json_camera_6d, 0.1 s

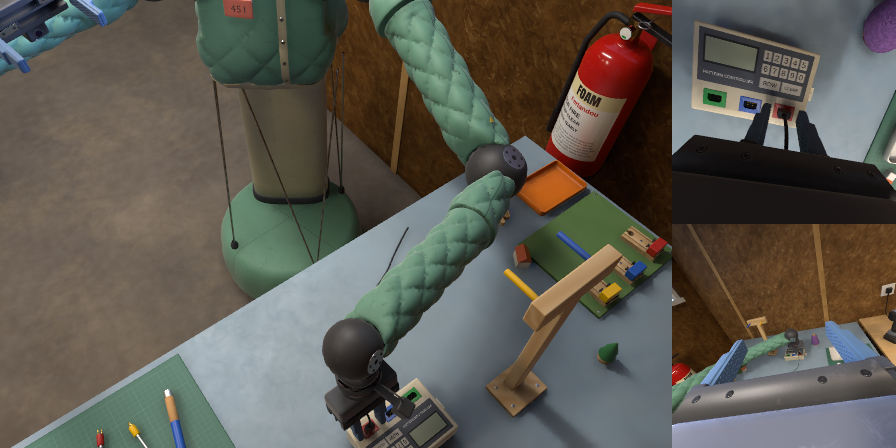R -368 -247 763, 74 57 -34, -67 64 -39, 110. L 55 335 960, 15 75 65, -80 47 -36, 36. Camera 1029, 0 -60 -80
{"right": {"position": [-0.368, -0.247, 0.763], "rotation": [0.005, -0.516, -0.856, -0.667, 0.636, -0.388], "gripper": 0.110}, "left": {"position": [0.055, 0.335, 0.960], "rotation": [0.575, 0.467, -0.671, -0.804, 0.473, -0.360], "gripper": 0.036}}

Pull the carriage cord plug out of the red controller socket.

{"right": {"position": [-0.368, -0.247, 0.763], "rotation": [0.006, -0.517, -0.856, -0.667, 0.635, -0.389], "gripper": 0.110}, "left": {"position": [0.056, 0.335, 0.960], "rotation": [0.575, 0.467, -0.672, -0.804, 0.473, -0.360], "gripper": 0.000}}
